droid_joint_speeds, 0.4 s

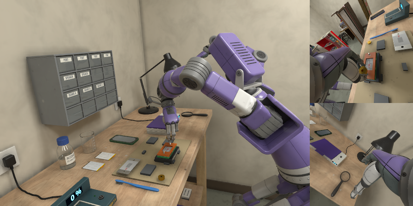R joints 64 126 -1 98 125 -78 6, 377 -423 313, 0 0 -100, 100 0 0, 96, tips 15 -12 123, 21 106 124, 4 106 125, -13 107 122. L joints 166 12 -132 94 129 -101 172, 463 132 90, 0 0 -100, 45 -89 0, 23, tips 15 -27 124, 24 -65 126, 6 -65 125, -10 -43 56. Torso joints 314. Base. Camera 248 986 497, 30 -92 -26, -96 -29 -8

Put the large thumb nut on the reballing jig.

[0.01, 0.00, -0.01, 0.00, 0.00, 0.00, 0.00, 0.00, 0.000, 0.000, 0.000, 0.000, 0.000, 0.000, 0.000, 0.000, 0.000, 0.000, 0.000, 0.000, 0.00, -0.04, -0.07, -0.01, 0.05, 0.07, 0.03, 0.92, 0.000, 0.000, 0.000, 0.000, 0.000, 0.000, 0.000, 0.000, 0.000, 0.000, 0.000, 0.000, 0.001, 0.000, 0.000, 0.000]
